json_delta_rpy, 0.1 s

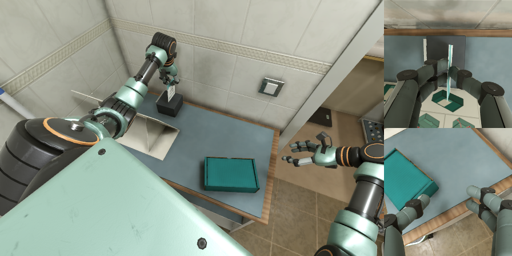R 585 -63 183, 3 69 -72, 98 -16 -12, 52, tips 0 -35 145, 12 34 146, -12 34 146. L 580 546 215, 20 19 -96, 25 -96 -13, 0, tips 0 9 145, 12 -5 146, -12 -4 146. Base. Head 38 54. Camera 114 47 770, 46 36 -81, 61 -79 0

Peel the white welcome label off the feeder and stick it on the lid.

{"right": {"position": {"x": -0.4, "y": 0.0, "z": 0.2}}, "left": {"position": {"x": -12.4, "y": -16.5, "z": 3.5}, "rotation": {"roll": -0.8, "pitch": 0.4, "yaw": -3.4}}}
